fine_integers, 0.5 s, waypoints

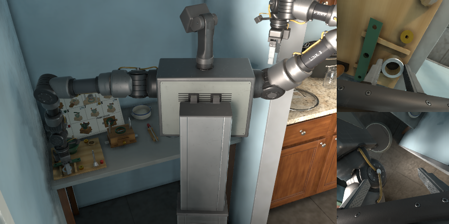R 161 -280 644, 0 0 -100, 92 -38 0, 110. L 137 682 31, 0 0 -100, -84 -54 0, 47. Base. Camera -1101 55 1201, 83 6 -55, 6 -100 -3
16098,-28041,64444,-26102,-17412,-4,11000,13714,68171,3119,-27512,15123,-41,4681,0,0,0

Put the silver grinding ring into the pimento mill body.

16087,-28029,64447,-26101,-17410,-7,11000,13611,68173,3458,-27507,15130,-36,3701,7,0,5
